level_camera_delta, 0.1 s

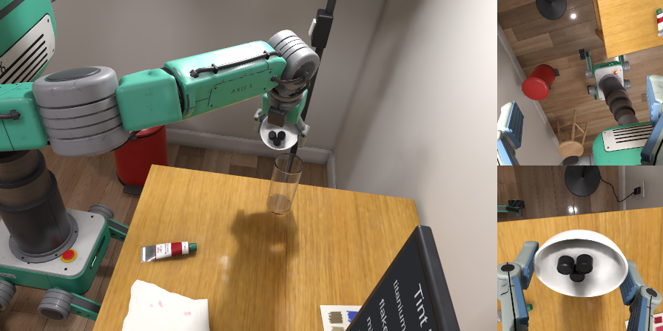R 127 562 652, 9 97 24, 93 1 -38, 83. L -23 260 828, 0 100 0, -13 0 -99, 116. Base. Camera 769, 8 71 70, 99 -11 0

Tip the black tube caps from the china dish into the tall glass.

R532503513516500492490 L500500500500500500500 B500500500
